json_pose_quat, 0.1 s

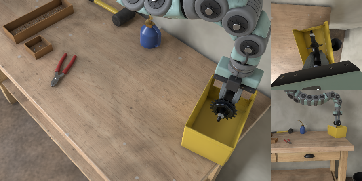R 647 239 159, 0 0 -100, 90 44 1, 24. Base. Camera 908 -271 867, -50 35 -79, 57 82 0
{"arm": {"position": [0.647, 0.239, 0.159], "rotation": [0.001, 0.531, 0.848, 0.003], "gripper": 0.024}, "base": [0.000, 0.000, 0.000]}

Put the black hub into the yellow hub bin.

{"arm": {"position": [0.646, 0.236, 0.119], "rotation": [0.001, 0.534, 0.845, 0.003], "gripper": 0.000}}
